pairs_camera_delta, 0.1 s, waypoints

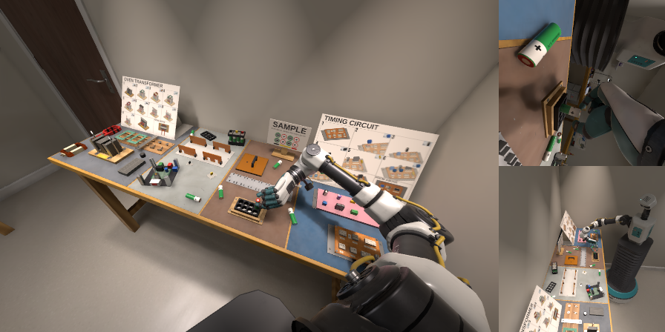R 37 122 604, -89 27 37, -12 65 -75, 15, tips 15 26 124, 15 68 126, 6 44 74, -10 40 66, -21 39 60. Base. Head -30 38. Camera 566, 4 -74 -67

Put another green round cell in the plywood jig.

position x=+9 y=-20 z=-10 rotation rx=-8.9 ry=+8.4 rz=-0.1 grip=+4 thumb thumb_x=+0 thumb_y=-3 thumb_z=+0 index index_x=+0 index_y=+2 index_z=+0 middle middle_x=+0 middle_y=+0 middle_z=+0 ring ring_x=+0 ring_y=+0 ring_z=+0 little little_x=+0 little_y=+1 little_z=-1 | base forward=+0 left=+0 turn_left=+0.0 | head pan=+1.0 tilt=-0.1
